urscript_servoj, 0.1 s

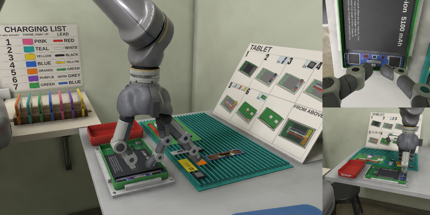R joints 16 26 -36 110 0 61 -67, 394 -359 858, -5 1 -100, 98 -17 -5, 10, tips 0 -17 176, 30 119 162, 0 16 178, -30 116 164. Torso joints 637. Camera 146 -830 1152, 51 81 -31, 85 -53 0
servoj([0.2855, 0.4570, -0.6260, 1.9127, 0.0001, 1.0642, -1.1668])
rq_move(237)
set_thumb([0.000, -0.017, 0.176])
set_index([0.030, 0.119, 0.162])
set_middle([0.000, 0.016, 0.178])
set_ring([-0.030, 0.116, 0.164])
set_torso([0.637])

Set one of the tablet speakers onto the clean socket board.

servoj([0.2953, 0.4998, -0.6135, 1.7882, -0.0291, 1.1689, -1.1717])
rq_move(231)
set_thumb([0.000, -0.020, 0.176])
set_index([0.030, 0.125, 0.157])
set_middle([0.000, 0.017, 0.178])
set_ring([-0.030, 0.124, 0.157])
